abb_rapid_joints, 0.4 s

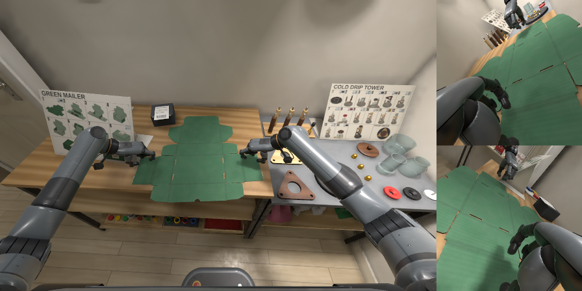R joints 25 41 -29 92 81 -61 -48, 575 -149 832, 3 15 -99, 32 93 16, 27, tips 17 17 108, 27 76 109, 6 44 75, -13 40 67. L joints 14 43 -5 85 83 -74 -63, 561 330 831, 7 -13 -99, -44 89 -14, 27, tips 17 -17 108, 27 -76 109, 6 -44 75, -13 -40 67. Torso joints 682. Base. Head 0 49. Camera 127 0 1434, 66 0 -75, 0 -100 0
T_ROB_R: MoveAbsJ [25.1,41.1,-28.9,91.7,81.2,-61.4,-48.1], vmax, fine, tool0;
T_ROB_R: g_MoveTo 26.6;
T_ROB_R: Set_thumb [17.2,16.8,107.5];
T_ROB_R: Set_index [26.6,76.1,109.2];
T_ROB_R: Set_middle [5.6,43.6,74.7];
T_ROB_R: Set_ring [-13.1,40.4,66.7];
T_ROB_L: MoveAbsJ [14.3,42.9,-4.7,85.2,83.0,-74.0,-62.7], vmax, fine, tool0;
T_ROB_L: g_MoveTo 26.8;
T_ROB_L: Set_thumb [16.9,-16.7,107.7];
T_ROB_L: Set_index [26.6,-76.0,109.0];
T_ROB_L: Set_middle [5.6,-43.9,75.2];
T_ROB_L: Set_ring [-13.1,-40.2,67.2];
Set_torso [681.8];
Set_base [0.0,0.0,0.0];
Set_head [0.0,48.7];

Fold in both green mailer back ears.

T_ROB_R: MoveAbsJ [32.7,32.7,-33.8,83.9,70.3,-55.4,-34.5], vmax, fine, tool0;
T_ROB_R: Set_thumb [17.3,16.6,107.5];
T_ROB_R: Set_index [26.6,75.6,109.1];
T_ROB_R: Set_middle [5.6,43.6,74.8];
T_ROB_R: Set_ring [-13.2,40.3,66.4];
T_ROB_L: MoveAbsJ [17.5,36.9,-10.5,87.9,65.6,-60.9,-37.9], vmax, fine, tool0;
T_ROB_L: g_MoveTo 26.9;
T_ROB_L: Set_thumb [17.0,-16.6,107.7];
T_ROB_L: Set_index [26.0,-76.2,109.0];
T_ROB_L: Set_middle [5.6,-43.9,75.5];
T_ROB_L: Set_ring [-13.1,-40.2,67.3];
